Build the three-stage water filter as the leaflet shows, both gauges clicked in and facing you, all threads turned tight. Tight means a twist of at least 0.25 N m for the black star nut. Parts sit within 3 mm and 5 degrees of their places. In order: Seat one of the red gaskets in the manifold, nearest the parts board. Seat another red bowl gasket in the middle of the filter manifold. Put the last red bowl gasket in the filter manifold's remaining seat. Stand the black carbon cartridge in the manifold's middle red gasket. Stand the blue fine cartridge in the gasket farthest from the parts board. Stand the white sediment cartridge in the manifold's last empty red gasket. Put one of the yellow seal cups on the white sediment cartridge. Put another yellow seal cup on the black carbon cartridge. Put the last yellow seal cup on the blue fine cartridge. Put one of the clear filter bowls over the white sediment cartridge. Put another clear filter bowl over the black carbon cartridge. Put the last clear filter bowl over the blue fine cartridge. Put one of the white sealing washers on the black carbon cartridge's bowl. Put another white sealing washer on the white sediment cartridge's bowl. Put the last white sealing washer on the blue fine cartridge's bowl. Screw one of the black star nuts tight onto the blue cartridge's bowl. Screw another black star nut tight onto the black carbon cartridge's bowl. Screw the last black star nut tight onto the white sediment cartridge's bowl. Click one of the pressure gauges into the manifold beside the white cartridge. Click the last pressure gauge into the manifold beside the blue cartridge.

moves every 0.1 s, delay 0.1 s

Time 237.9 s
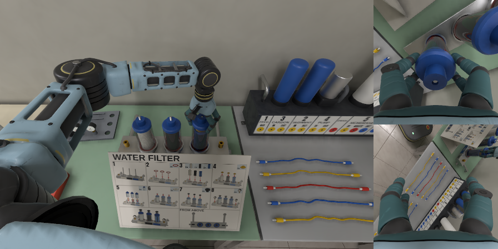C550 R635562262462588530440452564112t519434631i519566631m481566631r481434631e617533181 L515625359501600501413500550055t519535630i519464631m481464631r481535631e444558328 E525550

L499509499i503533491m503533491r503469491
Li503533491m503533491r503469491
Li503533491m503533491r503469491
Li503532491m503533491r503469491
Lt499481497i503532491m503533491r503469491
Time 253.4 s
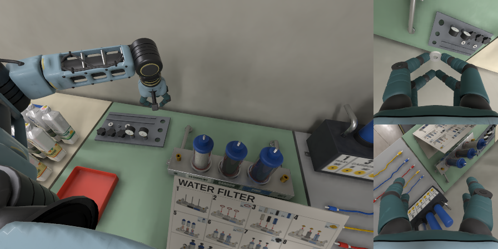C550 R635562262462588530440452564112t519434631i519566631m481566631r481434631e618534182 L475604367493593537402500481017t518516630i519483631m481493627r481506627e408551314 E525550

L563499468500504499500t500494498i500511496m500499500r500501501
L563499468500504499500t500497499i500507498m500495502r500505502
L563500467500504499500t500496498m500496501r500504501
L563500467500504499500t500494498i500509497m500499500r500501500e556499518
L563500467500504499500t500493498i500511496m500502499r500498499
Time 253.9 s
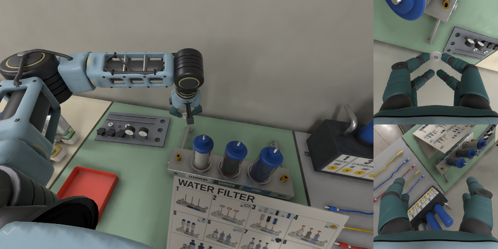C550 R635562262462588530440452564112t519434631i519566631m481566631r481434631e617533182 L502603355494593537401500486018t518516630i519482631m481490628r481510628e426551325 E525550

L563500468500504500500t500496499i500507498m500499501r500502501
L563499468500504500500t500495498i500509497m500499500r500501500
L562499468500504499500t500494498i500510497m500501500r500499500
L558499469500504499500t500493498i500512496m500503499r500496499
L552500472t500492497i500514495m500505498r500495498e553498494
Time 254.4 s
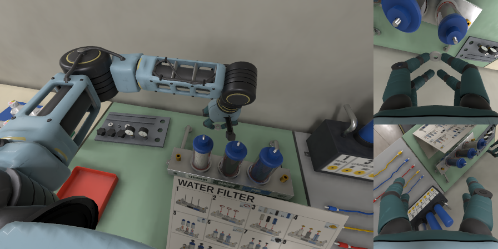C550 R635562262462588530440452564112t519434631i519566631m481566631r481434631e617533181 L528604343496593537400499491018t518516630i519482631m481490628r481509628e451552329 E525550

L541500477500503499500t500491497i500515494m500505498r500495498
L530499483t500490497i500516494m500505498r500495498
L517499490r500496498
Lt500494498i500511496m500499500r500501500
Lt500497499i500507498m500495502r500505502
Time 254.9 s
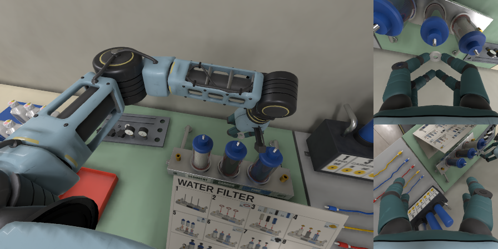C550 R635562262462588530440452564112t519434631i519566631m481566631r481434631e617533182 L543603336497593537400500494017t518516631i519483631m481493627r481506627e468551327 E525550

hold
L499499499t500496499
Li500507498
hold
hold
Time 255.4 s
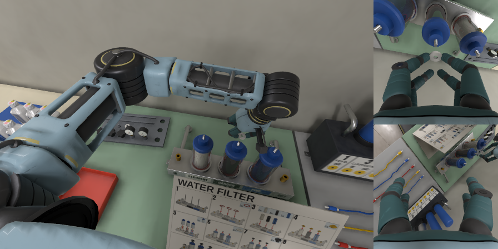C550 R635562262462588530440452564112t519434631i519566631m481566631r481434631e617533182 L543603335498593537400500494018t518517631i519482631m481489629r481511629e468551327 E525550

hold
hold
hold
hold
L497500500
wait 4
L498505499
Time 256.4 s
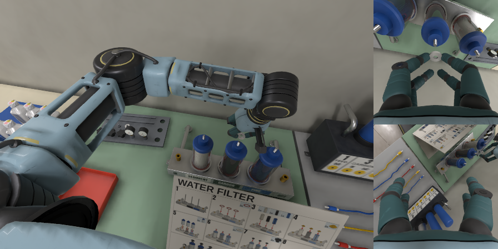C550 R635562262462588530440452564112t519434631i519566631m481566631r481434631e617533182 L543603335498593537400500494018t518517631i519482631m481489629r481511629e468551327 E525550

L499510499
L499516499
L499518499
L498517499
L498515499
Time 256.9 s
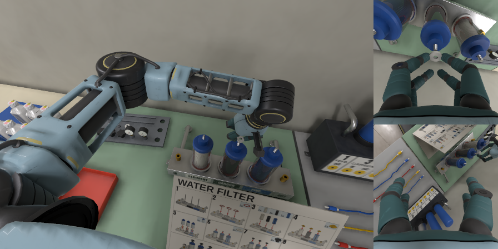C550 R635562262462588530440452564112t519434631i519566631m481566631r481434631e617533182 L543609335498593537400500494018t518517631i519482631m481489629r481511629e468553327 E525550

L498512500
L499510500
L499507500
hold
L498501499
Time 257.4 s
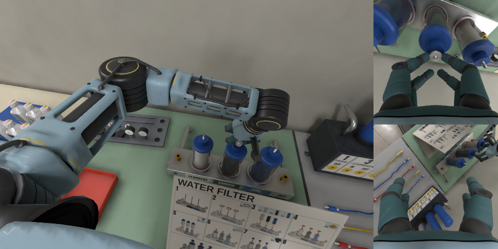C550 R635562262462588530440452564112t519434631i519566631m481566631r481434631e617533182 L543613335498593537400500494018t518517631i519482631m481489629r481511629e468556326 E525550

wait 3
Lt500498499i500503499
Lt500501500i500501500
Lt500502500i500498500m500498500r500502500
Lt500504500i500496500m500495500r500505500
Lt500506500i500494500m500492501r500508501
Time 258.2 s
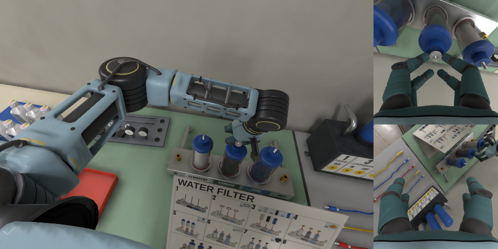C550 R635562262462588530440452564112t519434631i519566631m481566631r481434631e617533182 L543613335498593537400500494021t518518631i519481631m481488629r481511629e468556326 E525550

Lt500504500i500496500m500492501r500509501
Li500498500m500493501r500507501
Lm500495501r500505501
Lr500503501
Lm500498501
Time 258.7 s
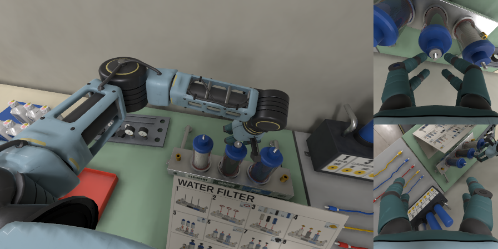C550 R635562262462588530440452564112t519434631i519566631m481566631r481434631e617533182 L543613335498593537400500494030t518523631i519477631m481479630r481521630e468556326 E525550

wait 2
L499493500r500501500
L498485500t500502500i500499500m500498500r500502500
L495472501
L489465504m500499500
L473469512
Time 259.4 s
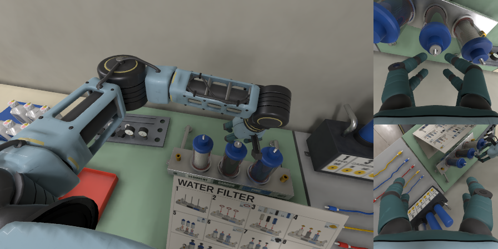C550 R635562262462588530440452564112t519434631i519566631m481566631r481434631e617533182 L543611335498593537400500494031t518524631i519476631m481476631r481523631e468554327 E525550

L454480520500499500500e455488508
L440491527
L433498530
L432502530
L431503530500498501500
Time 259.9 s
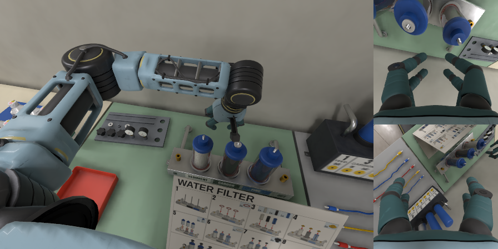C550 R635562262462588530440452564112t519434631i519566631m481566631r481434631e617533182 L526602343498593537400501494033t518525631i519476631m481476631r481524631e450550329 E525550

L432503530
L432503530500498501500
L432503530
L431503530500498500500e444498477
L431503530
